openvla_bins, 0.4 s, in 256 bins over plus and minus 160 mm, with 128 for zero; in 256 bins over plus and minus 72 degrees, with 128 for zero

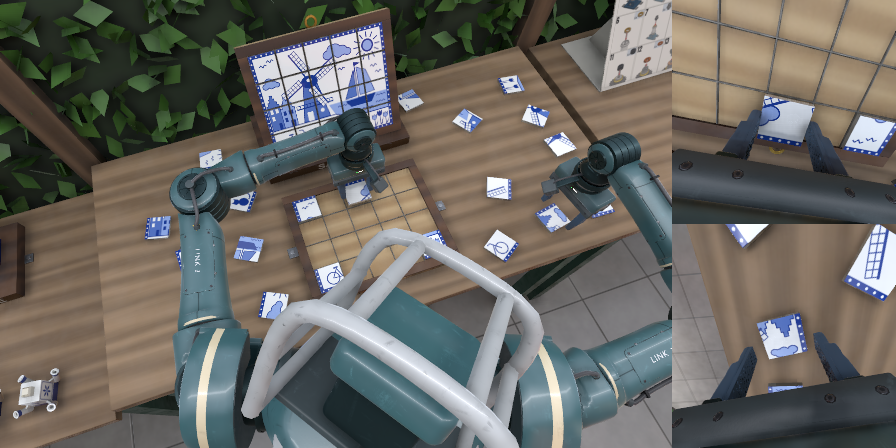R 487 -30 909, 4 44 90, -46 -79 40, 69. L 46 -80 948, 5 44 90, -95 29 -9, 54. Base. Camera 864, -4 -44 -90

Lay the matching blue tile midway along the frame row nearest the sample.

128 132 136 127 128 127 160 126 129 133 129 128 127 107 128 128 128
